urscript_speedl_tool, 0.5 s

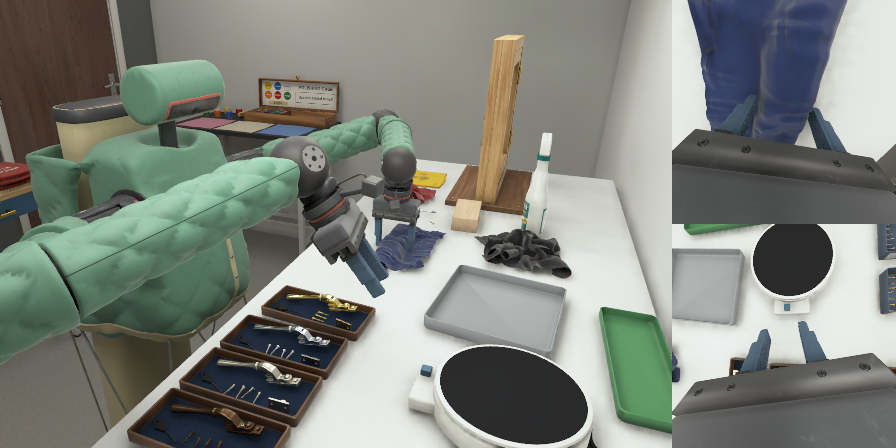R 64 372 668, 56 82 -11, -20 0 -98, 40. L 151 543 1169, -1 100 0, -92 -1 39, 73. Base. Camera 558, 0 39 92, 100 0 0

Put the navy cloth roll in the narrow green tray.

speedl(in_tool([0.000, 0.000, 0.000, 0.00, 0.00, 0.00]), a=5) # right
rq_move(163) # right
speedl(in_tool([0.001, 0.001, 0.005, 0.02, -0.01, 0.00]), a=5) # left
rq_move(103) # left
set_base([0.000, 0.000, 0.000])
